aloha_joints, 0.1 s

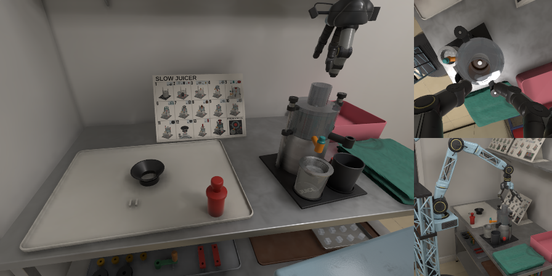R joints 16 14 -6 108 2 58 10, 597 -207 374, 1 0 -100, 84 -54 1, 38, tips 0 -31 176, 30 124 157, 0 30 178, -30 125 157. Torso joints 581. Camera 83 333 500, 83 -24 -51, -28 -96 1
[0.272, 0.236, -0.113, 1.888, 0.033, 1.012, 0.167, 0.25, 0.000, -0.031, 0.176, 0.030, 0.124, 0.157, 0.000, 0.030, 0.178, -0.030, 0.125, 0.157, 0.581]

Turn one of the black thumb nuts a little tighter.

[0.296, 0.231, -0.069, 1.898, 0.023, 1.007, -0.096, 0.25, 0.000, -0.031, 0.176, 0.030, 0.124, 0.158, 0.000, 0.030, 0.178, -0.030, 0.125, 0.157, 0.581]
